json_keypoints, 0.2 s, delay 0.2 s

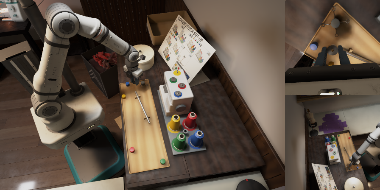R 77 474 944, 0 0 -100, 96 28 0, 29. Base. Camera 721 135 1762, -52 31 -80, 57 82 -5
{"arm": {"points": [77.2, 473.5, 1064.1, 54.0, 467.2, 944.0, 101.0, 481.1, 944.2]}, "base": [0.0, 0.0, 0.000]}

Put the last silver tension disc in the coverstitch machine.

{"arm": {"points": [96.9, 492.8, 1155.0, 75.6, 485.7, 1035.1, 117.5, 500.6, 1035.0]}, "base": [0.1, 0.0, 0.000]}
